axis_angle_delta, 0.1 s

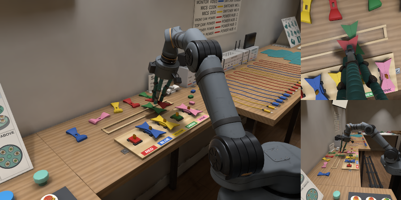R 620 -80 936, 29 0 -96, 49 -86 15, 26. Base. Camera -52 613 1383, 65 -63 -43, -69 -72 0

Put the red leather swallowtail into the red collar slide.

position: -2.1 4.6 0.2; rotation: 0.32 0.82 0.48 0.6; gripper: 2.2
base: 0.0 0.0 0.0
